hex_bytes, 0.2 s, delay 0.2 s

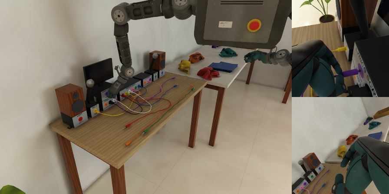R 608 357 1193, -81 44 40, 37 -15 92, 9, tips 18 30 106, 18 64 108, 7 43 75, -10 40 66. L -245 615 1203, -29 88 38, 48 -21 85, 0, tips 16 -36 107, 19 -53 108, 6 -45 66, -10 -42 59. Base. Camera 726, 0 46 89, 100 1 0

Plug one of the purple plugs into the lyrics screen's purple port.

800800800800800800E7E80080080080080080080080080080080080082280480E800800800FFF8007F380080D81B7E88008008008008087F1800800800
